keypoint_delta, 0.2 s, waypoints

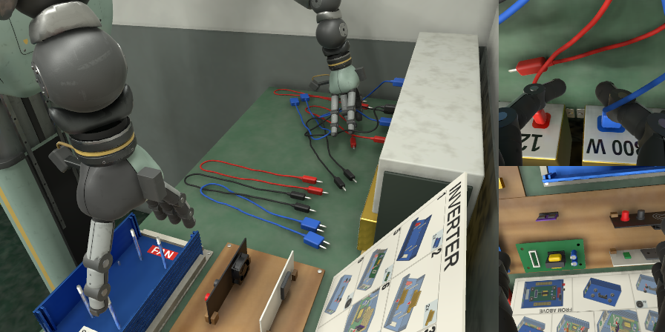R -158 352 338, 0 100 0, 42 0 91, 126, tips 0 -75 145, 23 74 147, 0 74 147, -23 74 147. L 247 519 943, 28 94 -19, 49 3 87, 26, tips 0 21 145, 23 -101 131, 0 -22 147, -23 -102 130. Base. Camera 567, -4 57 82, 100 7 0

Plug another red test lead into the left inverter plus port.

R500500500500500500500500500 L505491501495501485491500498t500500500i500498498m500502500r500499499
